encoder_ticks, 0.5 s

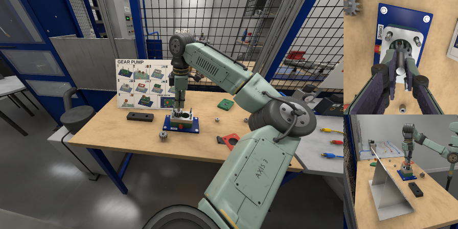R joints 43 109 -69 94 111 -109 -46, 702 67 985, 0 0 -100, 97 24 0, 12. Torso joints 554. Base. Camera 240 16 1295, 76 14 -63, 18 -98 0
2532,3291,1265,3112,3316,813,1529,12,554,0,0,2048

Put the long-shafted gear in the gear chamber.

2534,3280,1261,3124,3308,820,1530,0,554,0,0,2048
